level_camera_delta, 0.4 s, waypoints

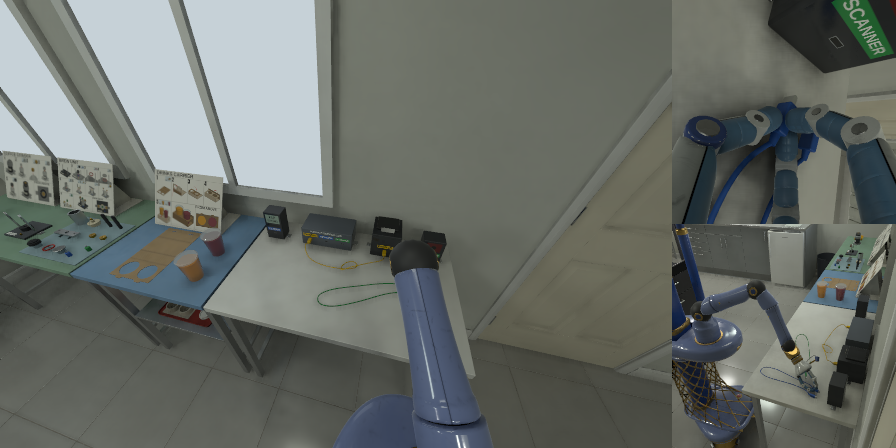R 383 762 621, 56 58 59, 83 -41 -38, 6, tips 0 -10 145, 8 5 144, -10 8 146. Base. Camera 779, 0 62 79, 100 0 0

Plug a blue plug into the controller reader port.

R500501500500500500501t500519490i506502500m517486486 B500500500
